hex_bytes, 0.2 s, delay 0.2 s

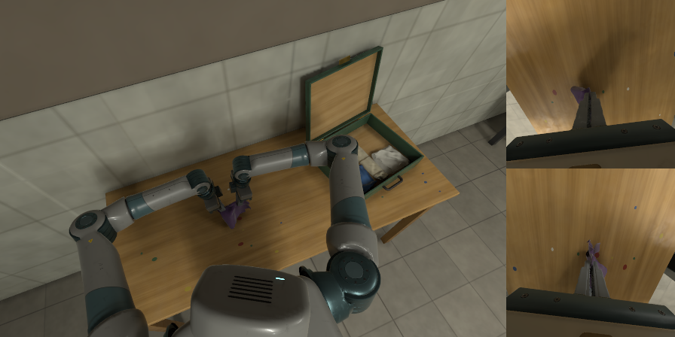R -101 1047 502, -13 99 -4, 34 1 -94, 5. L -176 1046 475, 17 98 7, -34 0 94, 4. Base. Camera 1168, -3 84 54, 100 4 0

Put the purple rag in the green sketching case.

84785A65F7F87F77D8F8D72A79269C7F07FA7CAFA0800800800
